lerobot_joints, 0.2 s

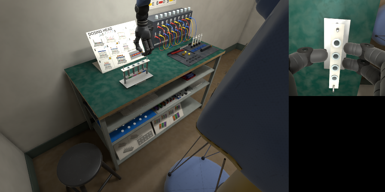R joints 121 21 -125 110 -60 20 -1, 716 -60 991, 0 -1 -100, -100 7 0, 25, tips 0 -27 158, 15 21 160, -15 21 160. Torso joints 669. Base. Camera 26 554 1474, 54 -49 -68, -67 -74 -1
{"j1.pos": 121.4, "j2.pos": 21.1, "j3.pos": -124.6, "j4.pos": 109.6, "j5.pos": -60.1, "j6.pos": 20.3, "j7.pos": -0.9, "grip.pos": 17, "thumb_x.pos": 0.0, "thumb_y.pos": -27.3, "thumb_z.pos": 158.4, "index_x.pos": 15.2, "index_y.pos": 20.5, "index_z.pos": 160.2, "middle_x.pos": -15.2, "middle_y.pos": 20.7, "middle_z.pos": 160.0, "t1.pos": 668.5, "forward.pos": 0.0, "left.pos": 0.0, "turn_left.pos": 0.0}

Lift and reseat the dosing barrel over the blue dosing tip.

{"j1.pos": 121.4, "j2.pos": 21.1, "j3.pos": -124.6, "j4.pos": 109.6, "j5.pos": -60.1, "j6.pos": 20.2, "j7.pos": -0.9, "grip.pos": 13, "thumb_x.pos": 0.0, "thumb_y.pos": -22.6, "thumb_z.pos": 158.2, "index_x.pos": 15.2, "index_y.pos": 20.1, "index_z.pos": 160.2, "middle_x.pos": -15.2, "middle_y.pos": 20.4, "middle_z.pos": 160.1, "t1.pos": 668.6, "forward.pos": 0.0, "left.pos": 0.0, "turn_left.pos": 0.0}
